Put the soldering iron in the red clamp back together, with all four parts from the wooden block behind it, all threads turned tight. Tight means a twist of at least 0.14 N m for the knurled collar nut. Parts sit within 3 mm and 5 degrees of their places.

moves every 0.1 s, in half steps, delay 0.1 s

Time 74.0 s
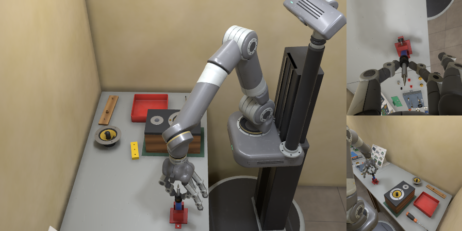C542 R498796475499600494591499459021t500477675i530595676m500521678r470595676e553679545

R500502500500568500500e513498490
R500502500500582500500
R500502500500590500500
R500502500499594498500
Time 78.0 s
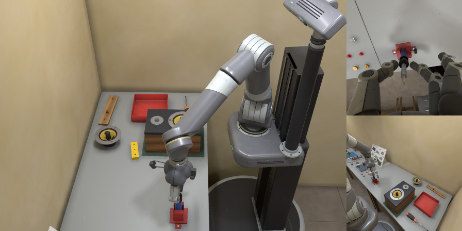C542 R497797475500600500508500600030t500472676i530597675m500525678r470597675e563680532

R500500500500398500500t500499500i500517490m500501500r500520488
R500502500500398500500i500515490m500501500r500518488
R498502501500398500500i500512491m500501500r500512491
R500502500500398500500i500509493r500507494
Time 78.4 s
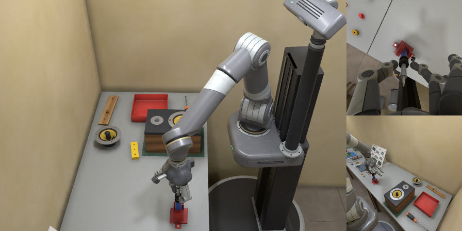C542 R497797475500600500435500576032t500471676i530617663m500526678r470620661e561680534

R500502500500398500500i500507495r500504497
R500502500499398498500
R500502500499398498500i500502498r500501499
R500502500500398500500e495500503
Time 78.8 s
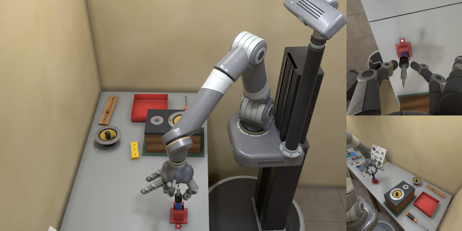C542 R497798475500600500400500507032t500471676i530624657m500527678r470624657e558680536

R500502500500398500500i500501499
R502502499500398500500i500503497
R498502501500400500500i500503497
R500502500500398500500i500504496
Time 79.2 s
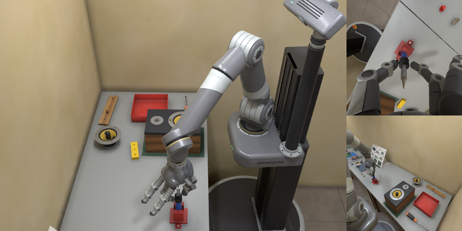C542 R497798475500600500425500434032t500471676i530621660m500527678r470624657e556680537

R502500499500398500500i500503497
R500500500500398500500
R500500500500398500500
R500500500500398500500i500503497
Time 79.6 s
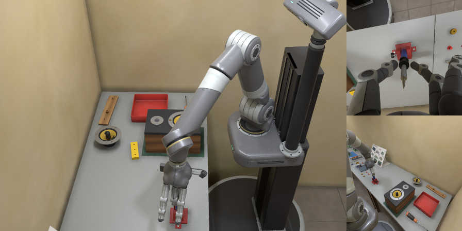C542 R497798475500600500494500400032t500471676i530620661m500527678r470624657e554680539

R501500502500398500500
R501500502500398500500i500503497
R500500500500402500500t500505500i500506495m500496500
R500500500500416500500m500495500
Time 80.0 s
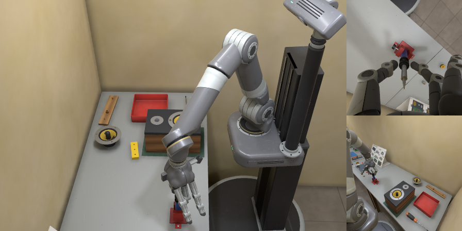C542 R498798475500600500566500424031t500472676i530619662m500526678r470624657e552680541

R500498500500432500500t500505500m500495500e498500501
R500498500500456500500t500501500m500495500
R502500499500476500500t500503499m500497499
R500500500500494500500t500507498i500498502m500491497r500496504
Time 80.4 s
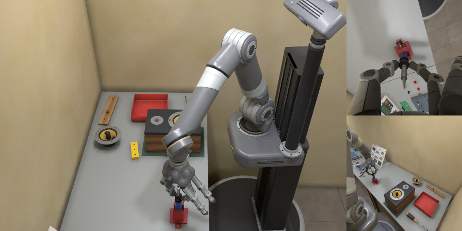C542 R498798475500600500589500454024t500474676i530624657m500522678r470624657e551680542

R500500500500508500500t500512496i500494505m500485494r500493506
R500500500500528500500t500513495i500490508m500484493r500493506
R500500500500550500500m500483494r500492506
R500498500500572500500i500492506r500492506
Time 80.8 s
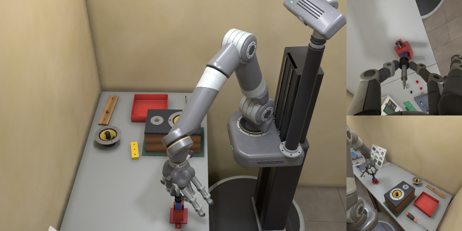C542 R498798475500600500577500436021t500476676i530616664m500521677r470617663e552680541

R500498500500590500500t500512496i500492505r500492506
R500500500500596500500i500492505r500492505
R500498500500598500500i500492505r500492505
R500498500500600500500i500492505r500492504
